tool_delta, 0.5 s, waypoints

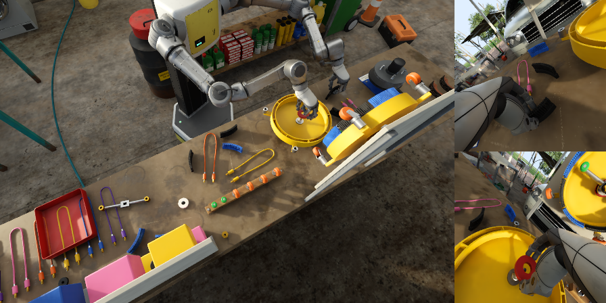R 381 895 657, 2 100 -2, 69 -3 -72, 50, tips 13 16 134, 26 82 136, 7 82 135, -11 47 60. L 605 983 880, 0 100 0, -67 -1 75, 17, tips 16 -35 135, 25 -69 135, 7 -67 136, -11 -43 71. Base. Camera 1024, 0 90 44, 100 0 0

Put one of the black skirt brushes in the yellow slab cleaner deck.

R500499523500500500485t499514498i499494499m500493499r500500500 L499500500500500500483t501496499i500508500m500505499r500500499 B500500500
